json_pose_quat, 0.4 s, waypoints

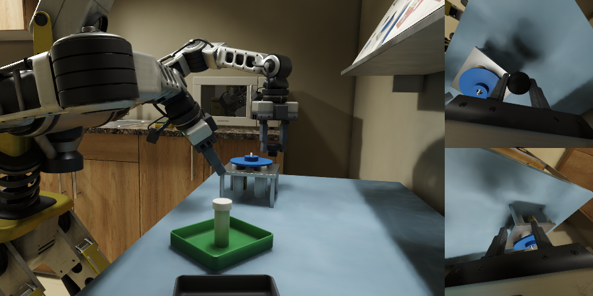R 397 27 914, 40 41 -82, -48 86 19, 50. L 528 167 938, -1 0 -100, 92 40 -1, 42. Base. Camera 517 -711 1062, -14 98 -15, 99 14 2
{"right": {"position": [0.397, 0.027, 0.914], "rotation": [0.254, -0.216, 0.929, 0.159], "gripper": 0.050}, "left": {"position": [0.528, 0.167, 0.938], "rotation": [0.002, -0.547, -0.837, 0.002], "gripper": 0.042}, "base": [0.000, 0.000, 0.000]}

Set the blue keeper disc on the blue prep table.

{"right": {"position": [0.417, 0.047, 0.940], "rotation": [0.108, 0.045, 0.975, 0.187]}, "left": {"position": [0.562, 0.234, 0.879], "rotation": [0.001, -0.493, -0.870, -0.001], "gripper": 0.030}}
